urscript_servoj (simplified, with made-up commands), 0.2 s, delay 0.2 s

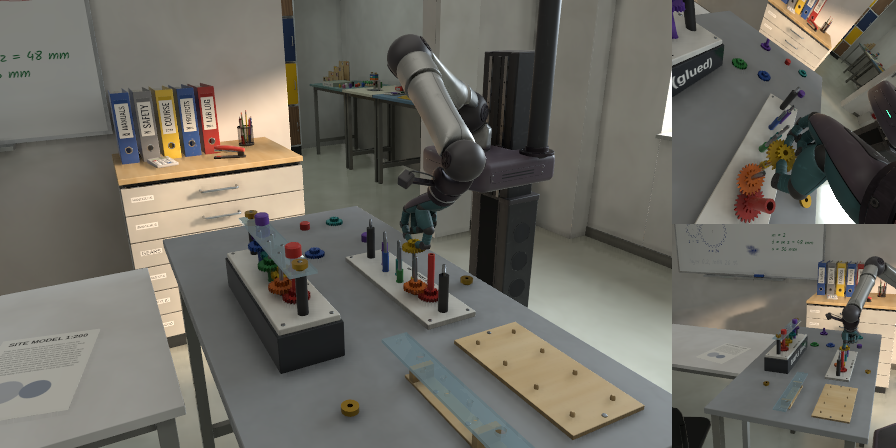R joints -27 63 44 74 125 -97 -5, 438 325 103, 11 -1 -99, -7 -100 0, 12, tips 17 28 107, 17 65 108, 7 45 63, -10 43 56, -22 42 51. Torso joints 753. Base. Camera 1013 1205 532, -39 -86 -34, -91 42 -4
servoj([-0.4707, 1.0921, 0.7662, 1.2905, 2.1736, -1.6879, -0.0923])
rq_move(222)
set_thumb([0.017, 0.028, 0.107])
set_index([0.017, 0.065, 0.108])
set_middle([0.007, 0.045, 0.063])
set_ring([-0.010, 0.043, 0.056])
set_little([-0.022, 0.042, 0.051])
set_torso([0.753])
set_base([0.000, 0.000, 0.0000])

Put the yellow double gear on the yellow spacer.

servoj([-0.4732, 1.1119, 0.7589, 1.2926, 2.1645, -1.6700, -0.0827])
rq_move(255)
set_thumb([0.016, 0.031, 0.105])
set_index([0.019, 0.058, 0.104])
set_middle([0.007, 0.045, 0.062])
set_little([-0.021, 0.042, 0.051])
